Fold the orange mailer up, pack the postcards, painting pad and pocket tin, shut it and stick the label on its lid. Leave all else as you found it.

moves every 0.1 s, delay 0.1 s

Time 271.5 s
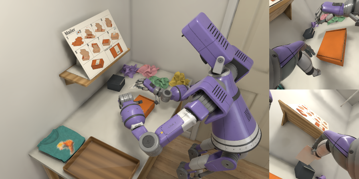C539 R506730536423542547464409522000t515543624i520553625m504554625r488549621e623732538 L487737483500600500522500402061t515491624i521415625m504416626r488415622e518698391

R513507445502506502500e494513462 L499500500500501500500
R512506446502507502500e493511460 L499500500
R511506449501506502500
R507503467501504502500
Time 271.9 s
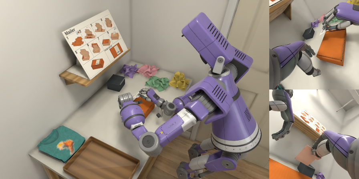C539 R511732514426539555469408523000t515543624i520553625m505554625r488549621e621738521 L486737483500600500521500402061t515491624i521415625m504416626r488415622e518698392

R503502488
R500501500
hold
hold
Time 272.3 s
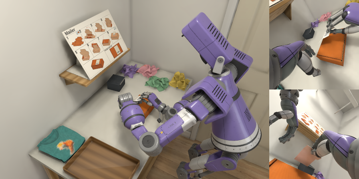C539 R513733508427537557471407523000t515543624i520553625m505554625r488549621e620739515 L486737483500600500521500402061t515491624i521415625m504416626r488415622e518697392

hold
R501503502500498500500 L505503508499500500500
R502507503500497500500 L511505517497500499500
R503509504500497500500 L514506521496500499500
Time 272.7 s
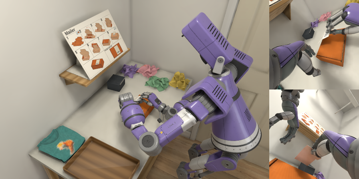C539 R513734508426537556470407523000t515543624i520553625m505554625r488549621e620739515 L488738485500600499521499402061t515491624i521415625m504416626r488415622e518698392

R502509503500497500500 L513506520496500499500
R503510502 L510505515497500500500
R503511500500498500500 L507503510498500500500
R505512498
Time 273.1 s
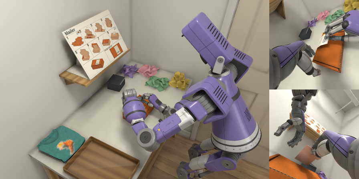C539 R514738509424537553470407522000t515543624i520553625m505554625r488549621e623739518 L492740492501600494521493402061t515491624i521415625m504416626r488415622e517702401

R506512497 L501501502
R506513496
R506513496 L500500500
R506512496
